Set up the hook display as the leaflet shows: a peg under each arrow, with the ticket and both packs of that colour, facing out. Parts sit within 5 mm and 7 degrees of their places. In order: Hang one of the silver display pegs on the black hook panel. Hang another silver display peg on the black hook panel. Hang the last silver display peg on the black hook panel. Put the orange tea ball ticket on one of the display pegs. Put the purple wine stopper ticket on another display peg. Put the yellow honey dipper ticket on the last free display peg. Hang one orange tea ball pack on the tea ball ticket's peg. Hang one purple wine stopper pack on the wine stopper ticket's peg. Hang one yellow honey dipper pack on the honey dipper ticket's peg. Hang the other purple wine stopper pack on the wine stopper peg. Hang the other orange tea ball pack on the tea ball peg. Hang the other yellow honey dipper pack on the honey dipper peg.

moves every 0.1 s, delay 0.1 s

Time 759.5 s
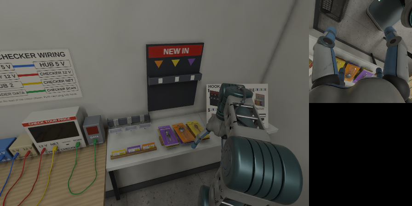C530 R567618357500600500400500502161t500407658i593500658m500593658r407500658e544556289

hold
B504500494
B514500479
R501501501 B524499462
B529499453
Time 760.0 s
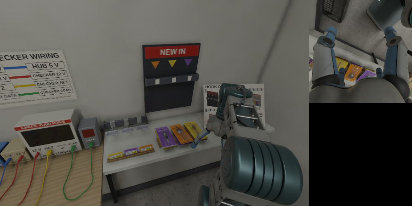C530 R567617357500600500400500502161t500407658i593500658m500593658r407500658e543556288

B526499458
B517499473
hold
R499499499
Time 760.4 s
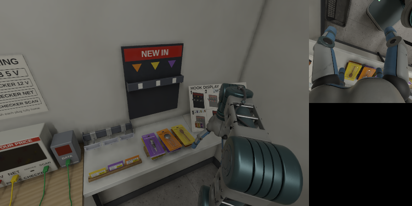C530 R567618357500600500400500502161t500407658i593500658m500593658r407500658e544556289

hold
hold
R500500500
hold
